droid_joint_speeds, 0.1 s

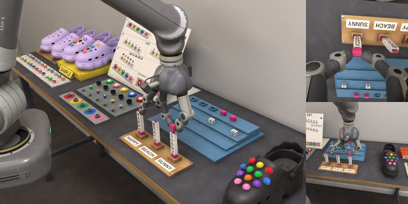R joints 26 14 25 116 -23 61 -127, 513 -27 127, -1 1 -100, -40 92 1, 15, tips 0 -21 176, 30 111 168, 0 18 178, -30 110 168. Torso joints 693. Base. Camera 277 -920 666, 18 87 -45, 97 -23 -7

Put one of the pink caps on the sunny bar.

[-0.02, 0.05, 0.00, 0.02, -0.01, -0.08, 0.06, 1.00, 0.000, 0.000, 0.000, 0.000, 0.000, 0.000, 0.000, 0.000, 0.000, 0.000, 0.000, 0.000, 0.000, 0.000, 0.000, 0.00]
